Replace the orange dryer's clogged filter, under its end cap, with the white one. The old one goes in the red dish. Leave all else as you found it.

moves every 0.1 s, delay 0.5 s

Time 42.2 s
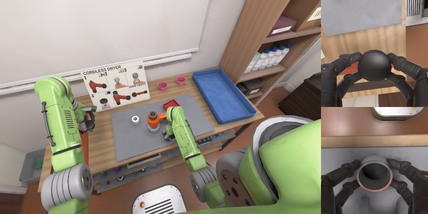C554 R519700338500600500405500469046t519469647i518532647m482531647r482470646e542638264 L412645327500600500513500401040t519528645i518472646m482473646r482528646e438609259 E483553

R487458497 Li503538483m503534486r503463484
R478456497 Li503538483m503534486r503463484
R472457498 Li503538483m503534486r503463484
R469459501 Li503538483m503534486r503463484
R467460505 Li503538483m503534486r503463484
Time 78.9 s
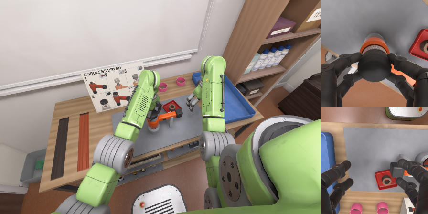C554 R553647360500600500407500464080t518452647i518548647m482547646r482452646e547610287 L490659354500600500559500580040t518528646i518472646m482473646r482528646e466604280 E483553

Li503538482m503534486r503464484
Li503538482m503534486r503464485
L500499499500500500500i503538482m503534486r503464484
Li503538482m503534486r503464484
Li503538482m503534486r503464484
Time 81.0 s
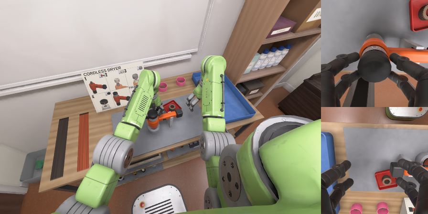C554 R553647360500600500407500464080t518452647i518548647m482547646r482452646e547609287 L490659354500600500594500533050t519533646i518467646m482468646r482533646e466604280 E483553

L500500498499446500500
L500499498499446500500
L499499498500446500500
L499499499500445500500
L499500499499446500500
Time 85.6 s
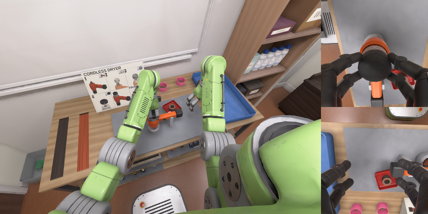C554 R553647360500600500407500464080t518452647i518548647m482547646r482452646e547609287 L490659354500600500488500599040t519529646i518472646m482472646r482528646e467612281 E483553

L499499499501555499500
L500499499501555500500
L500499499500551500500
L500499498500532499500
Re500501501 L500499499500511499500e499489500
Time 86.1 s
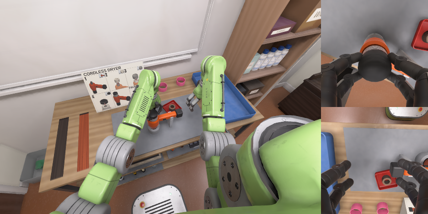C554 R553647360500600500407500464080t518452647i518548647m482547646r482452646e547609287 L490659353500600499579501561040t519529646i518472646m482472646r482528646e467607281 E483553

hold
hold
L500499498501498500500t499492498i501512497m501513497r501488497
L500499498500497500500t500497499i500504499m500504499r500496499
L500499499500497499500t500501500i500499500m500499500r500501500
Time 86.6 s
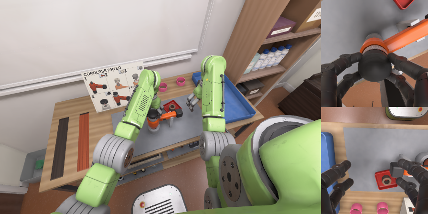C554 R553647360500600500407500464080t518452647i518548647m482547646r482452646e547609287 L490659353500600500597500476040t519529646i518472646m482472646r482528646e466604280 E483553

L499499499500497499500t500501500i500499500m500499500r500501500
L499499498500492500500t500502500i500499500m500499500r500502500
L499499499500485500500t500502500i500498500m500499500r500502500
L499499499500469500500t500503500i500497500m500497500r500503500
L499499498500454500500t500502500i500497500r500503500
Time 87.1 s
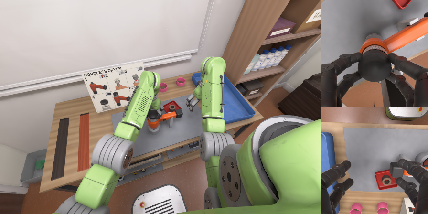C554 R553648360500600500407500464080t518452647i518548647m482547646r482452646e547611287 L490661353500600500597501476041t519529646i518472646m482472646r482528646e467603280 E483553

L500500498500447500500t500501500r500503500
L499500498500446500500m500498500r500502500
L499499499500446500500t500501500
L499499499499446500500i500499500
L500499499500446500500t499501501i500499501
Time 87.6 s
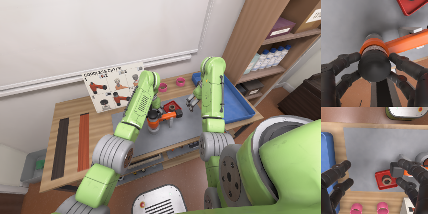C554 R553648360500600500407500464080t518452647i518548647m482547646r482452646e547611287 L490660354500600500600500495046t519532646i518469646m482469646r482531646e466604280 E483553

L499499499500446500500
L499499498500446500500
L499499498500446500500
L500500498500446500500
L499499499499445500500
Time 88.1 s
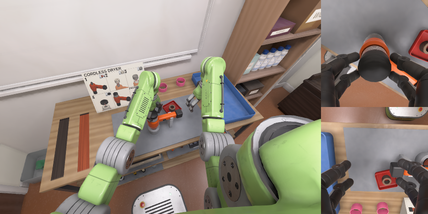C554 R553648360500600500407500464080t518452647i518548647m482547646r482452646e547611287 L490660353500600500550500587051t519534646i518467646m482466646r482534646e466609281 E483553

L499499499499446499500
L499499499500446500500
L500499499500446500500
L500499498500446500500
L499500498500446500500
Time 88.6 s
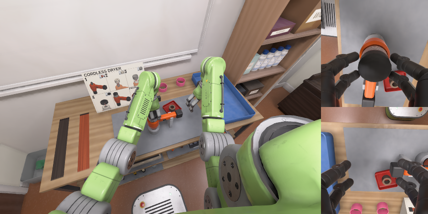C554 R553648360500600500407500464080t518452647i518548647m482547646r482452646e547611287 L490661353500600500451499587052t518534647i518466647m482466646r482534646e467614281 E483553

L499499499500446500500
L499499499499446500500
L499499499500446500500
L499500498500446500500
L499499498500446499500
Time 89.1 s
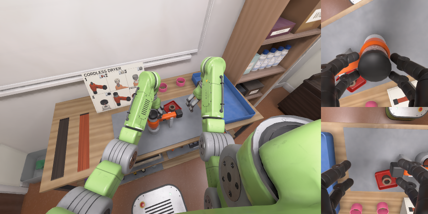C554 R553648360500600500407500464080t518452647i518548647m482547646r482452646e547611287 L490660353500600500401500513052t518534647i518466647m482466646r482534646e467618282 E483553

L499499498500445499500
L499499499500450500500
L499499499500469500500
L500498498500489500500
hold
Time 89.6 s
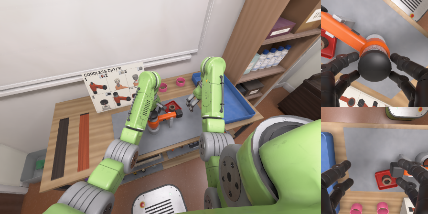C554 R553648360500600500407500464080t518452647i518548647m482547646r482452646e547611287 L490661353500600500446500416052t518534647i518466647m482466646r482534646e467621283 E483553

hold
hold
hold
L499500499500502500500t500495500i500505500m500505501r500496501
L499499499500503500500
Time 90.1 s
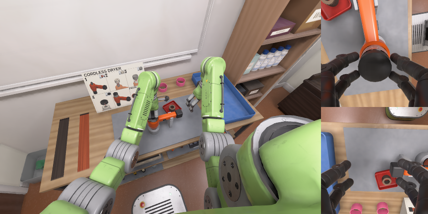C554 R553648360500600500407500464080t518452647i518548647m482547646r482452646e547611287 L490660353500600500513500401052t518534647i518466647m482466646r482534646e467623284 E483553

L499499499500505500500t500495500i500505500m500505500r500495500
L499499498500511500500t500497499i500505499m500504499r500496499
L499499498500528500500t500489497i500515496m500515496r500485496
L499499498501546500500t500483495i500525492m500524492r500476493
L499499499501554500500t500483495i500525492m500524492r500476493
L499498499500555500500t500486495i500522493m500521493r500479493
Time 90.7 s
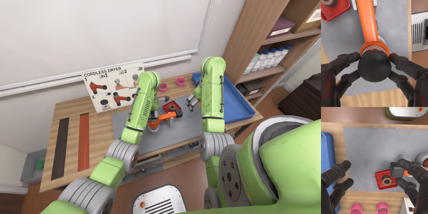C554 R553648360500600500407500464080t518452647i518548647m482547646r482452646e547611287 L490661353500600500511500401048t518532647i518468647m482468647r482533647e468623284 E483553

L499498498500555500500t500488497i500519495m500518495r500482495
L499498498501555499500t500490498i500516496m500515496r500485496
L499498499501555499500t500491498i500515496m500514496r500486496
L499499499501555500500i500514496r500487497
L500499498501555500500t500492498i500513497m500512497r500488497
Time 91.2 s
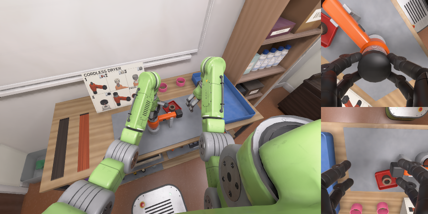C554 R553648360500600500407500464080t518452647i518548647m482547646r482452646e547611287 L490661353500600500451500413040t519528646i518472646m482472646r482529646e467622283 E483553

L500498498500555500500
L500499498500555500500t499493498i500512497m500511497r500489497
L499499499501555500500
L499499498501555500500
L499499498501555500500t500491498i500515496m500513497r500486497
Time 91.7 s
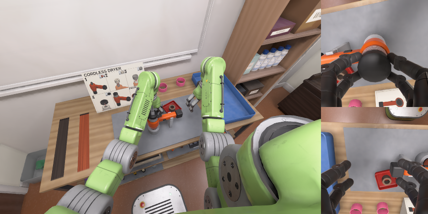C554 R553648360500600500407500464080t518452647i518548647m482547646r482452646e547611287 L490661353500600500400500499041t519528646i518471646m482472646r482529646e467619282 E483553

L500499498500555499500t500489497i500516495m500515496r500485496
L499499499500555500500i500517495r500484496
L499499499501554500500i500516496
L500499498501555499500
L500498498500555499500
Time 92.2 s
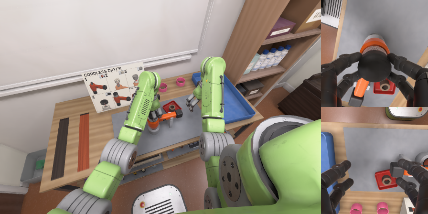C554 R553648360500600500407500464080t518452647i518548647m482547646r482452646e547611287 L490661353500600500449500586041t518529646i518471646m482471646r482529646e467615281 E483553

L499499499500555500500
L499499499501555500500
L499498498501555500500t500490497i500515496r500485496
L500498498501555499500
L500499499500551499500
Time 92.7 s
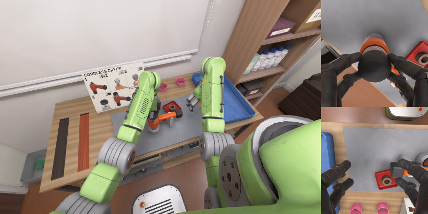C554 R553648360500600500407500464080t518452647i518548647m482547646r482452646e547611287 L490661353500600500548500587041t519528646i518471646m482472646r482529646e467611281 E483553

L499499498500531500500
L499498498500511500500
Li501516496m501515496r501484496
hold
hold
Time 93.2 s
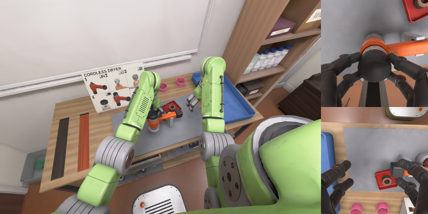C554 R553648360500600500407500464080t518452647i518548647m482547646r482452646e547611287 L490661353500600500599500512041t519528646i518471646m482472646r482529646e466607280 E483553

hold
hold
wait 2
L499498498501499499500t500495499i500508498m500508498r500492498
L499498498501497499500t500500499i500501500m500501500r500499500
L499498498500497500500t500501500i500499500m500499500r500501500
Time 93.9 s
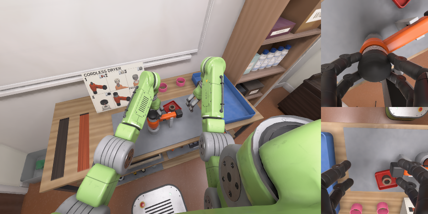C554 R553648360500600500407500464080t518452647i518548647m482547646r482452646e547611287 L490661353500600500597500474041t519528646i518471646m482472646r482529646e466605280 E483553

L499498498500497500500t500501500i500498500m500498500r500501500
L500498498500492500500t500501500i500498500m500498500r500502500
L500499499500485500500t500502500i500497500m500497500r500502500
L499499499500469500500t500503500i500497500r500503500
L499500498499454500500t500502500m500497500r500502500
L499500498499448500500
L499499498500446500500t500501500i500499500
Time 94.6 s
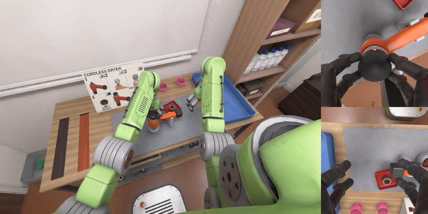C554 R553648360500600500407500464080t518452647i518548647m482547646r482452646e547611287 L490661353500600500598500478045t519531646i518470646m482470647r482531647e466606279 E483553

L499499499500445500500
L499500499500445500500
L500499499500446500500
L500499498500446500500
L499499498500446500500
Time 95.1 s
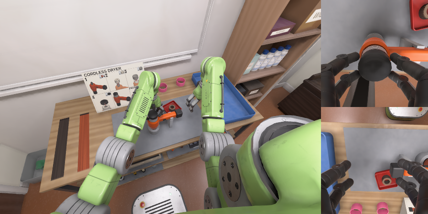C554 R553648360500600500407500464080t518452647i518548647m482547646r482452646e547611287 L490661353500600500591500542051t519533646i518467646m482467646r482534647e466609280 E483553

L499500498499446500500
L499500499499446500500
L499499499500446500500
L499499499500446500500
L500499498500446500500
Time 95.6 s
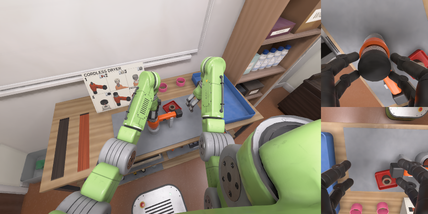C554 R553648360500600500407500464080t518452647i518548647m482547646r482452646e547611287 L490660353500600500510500599052t519534646i518466646m482466646r482534647e467613281 E483553

L499499498500446500500
L499499498500446500500
L499499499499446500500
L500499499500446499500
L499500499500446500500
